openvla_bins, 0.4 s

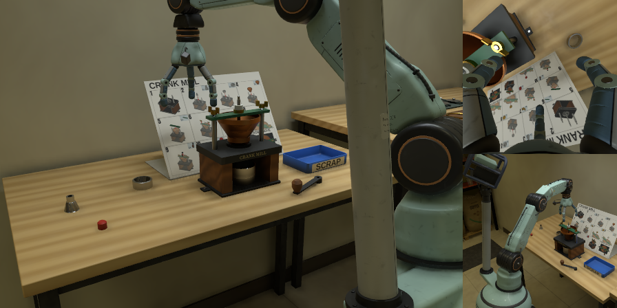R -111 -147 1083, 0 95 31, -88 -15 45, 128, tips 0 -72 147, 62 36 146, -62 36 147. Base. Camera 431, -1 -95 -31

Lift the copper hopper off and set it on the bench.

154 104 117 128 103 120 229 128 128 128 128 128 128 128 128 128 128 128 128
